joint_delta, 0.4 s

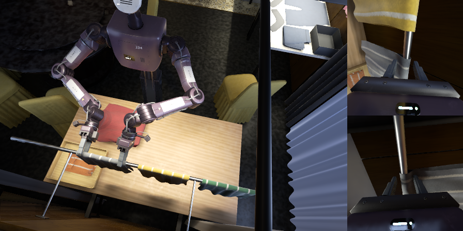R joints 59 37 -78 97 33 -47 -36, 715 -102 1300, 100 6 -3, -3 0 -100, 45. L joints 72 32 -59 90 -54 -50 19, 717 95 1302, 83 -9 -55, 55 0 83, 45. Torso joints 940. Base. Camera 907 342 2265, -45 -5 -89, -20 98 4

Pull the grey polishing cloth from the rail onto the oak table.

R501497505492490505506500 L500499494493515502490500 B500500500
